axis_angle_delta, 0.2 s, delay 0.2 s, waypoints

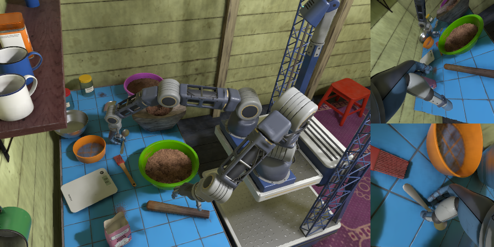R 765 -391 21, -57 5 -82, 75 -38 -55, 27, tips 13 19 104, 17 58 105, 3 59 105, -11 59 102. L 619 211 266, 0 0 -100, -52 85 0, 81, tips 13 10 103, 18 -89 104, 3 -89 105, -11 -90 102. Camera 885 768 1202, -28 -68 -67, -94 34 5

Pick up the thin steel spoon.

right position: -0.2 0.0 -0.7; rotation: 0.16 0.30 0.94 0.4; gripper: 1.4; thumb: 0.0 0.6 0.0; index: 0.1 -0.5 0.1; middle: 0.0 -0.8 -0.1; ring: 0.0 -0.9 0.0
left position: 0.1 0.0 0.0; rotation: 0.74 -0.23 0.63 0.4
